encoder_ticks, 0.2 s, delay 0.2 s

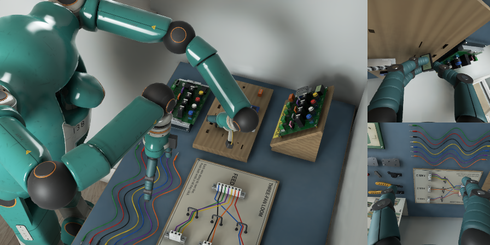R joints 93 66 -66 113 103 -95 -22, 401 -180 262, 0 0 -100, 0 100 0, 126, tips 0 -75 146, 12 74 147, -12 74 147. L joints 92 24 -118 47 104 -99 48, 484 278 49, -39 62 -68, -92 -30 25, 12, tips 0 16 144, 12 -8 143, -12 -18 147. Torso joints 487. Base. Camera 654 -1151 1357, -14 72 -68, 97 24 5
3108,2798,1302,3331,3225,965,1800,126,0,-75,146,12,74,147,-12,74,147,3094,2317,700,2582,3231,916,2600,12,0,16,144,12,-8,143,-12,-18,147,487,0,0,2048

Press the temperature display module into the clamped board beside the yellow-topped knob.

3108,2798,1302,3331,3225,965,1801,126,0,-75,146,12,74,147,-12,74,147,3098,2321,702,2589,3232,914,2602,0,0,1,139,12,-7,143,-12,0,140,487,0,0,2048
